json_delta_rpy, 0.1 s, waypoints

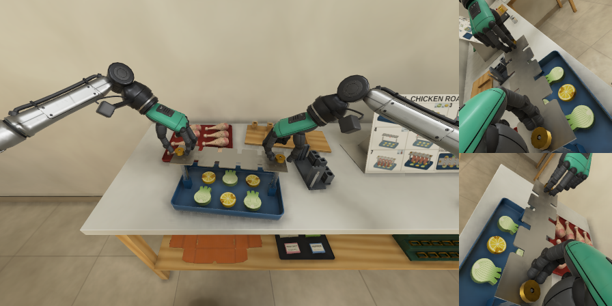R 487 -146 182, 0 0 -100, 28 96 0, 34, tips 15 22 124, 24 71 125, 6 71 125, -10 40 66, -22 40 59. L 518 153 183, 1 -1 -100, 7 100 0, 34, tips 15 -22 124, 24 -71 126, 6 -72 125, -10 -41 64, -22 -39 57. Base. Head 0 34. Camera 137 0 498, 76 0 -65, 0 -100 0

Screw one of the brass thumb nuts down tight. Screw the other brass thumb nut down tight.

{"right": {"position": {"x": -1.2, "y": 0.0, "z": 0.6}, "grip": 0.21, "thumb": {"thumb_x": 0.1, "thumb_y": 8.2, "thumb_z": 0.0}, "index": {"index_x": 0.0, "index_y": -6.5, "index_z": 0.0}, "middle": {"middle_x": 0.0, "middle_y": -6.5, "middle_z": 0.0}, "ring": {"ring_x": 0.0, "ring_y": 0.0, "ring_z": -0.5}, "little": {"little_x": 0.1, "little_y": 0.0, "little_z": 0.1}}, "left": {"position": {"x": -0.5, "y": 0.5, "z": 0.6}, "thumb": {"thumb_x": -0.2, "thumb_y": -0.1, "thumb_z": 0.0}, "index": {"index_x": 0.0, "index_y": -0.1, "index_z": 0.0}, "middle": {"middle_x": -0.2, "middle_y": -0.3, "middle_z": 0.0}, "ring": {"ring_x": 0.0, "ring_y": 0.2, "ring_z": 0.7}, "little": {"little_x": 1.1, "little_y": 0.0, "little_z": 2.4}}, "base": {"forward": -0.2, "left": 0.4, "turn_left": 0.0}, "head": {"pan": -0.1, "tilt": 0.0}}
